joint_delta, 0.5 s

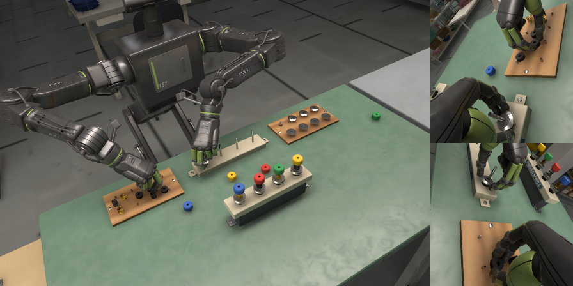R joints -48 109 45 109 114 -48 -22, 450 -293 25, -1 0 -100, 67 74 -1, 14, tips 15 32 124, 24 60 125, 5 60 125, -10 42 56, -22 41 51. L joints 99 13 -94 94 78 -55 36, 475 -110 39, 1 -1 -100, -62 79 -2, 27, tips 15 -25 124, 24 -67 125, 6 -68 125, -10 -43 56, -22 -41 51. Torso joints 275. Base. Camera 1119 -414 743, -65 35 -67, 55 83 -10

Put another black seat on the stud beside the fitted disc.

R527504510495515468507487t502515495i498492497m500492497r499502499l500500500 L525500525491533471488513t500505500i500492500m500493500r500502507l500502506 B500500500
